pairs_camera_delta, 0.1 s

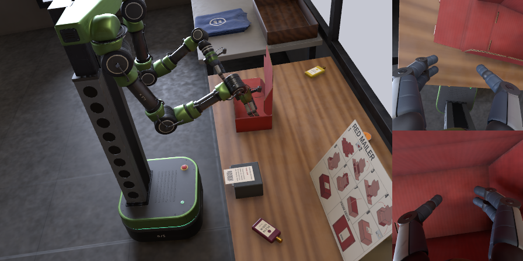R 283 -89 1824, 50 69 52, -6 63 -78, 59, tips 0 -38 145, 12 38 146, -12 37 146. L 140 -289 1999, 50 68 53, 9 56 -82, 72, tips 0 45 145, 12 -44 147, -12 -45 147. Base. Camera 1235, -15 -73 -67

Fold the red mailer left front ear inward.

R: position x=+4 y=+22 z=+20 rotation rx=+0.1 ry=+0.1 rz=-0.2 grip=+1 thumb thumb_x=+0 thumb_y=+0 thumb_z=+0 index index_x=+0 index_y=+0 index_z=+0 middle middle_x=+0 middle_y=+0 middle_z=+0 | L: position x=+1 y=+1 z=+3 rotation rx=+0.1 ry=+0.3 rz=+0.3 grip=+1 thumb thumb_x=+0 thumb_y=+1 thumb_z=+0 index index_x=+0 index_y=+0 index_z=+0 middle middle_x=+0 middle_y=+0 middle_z=+0 | base forward=+0 left=+0 turn_left=+0.0
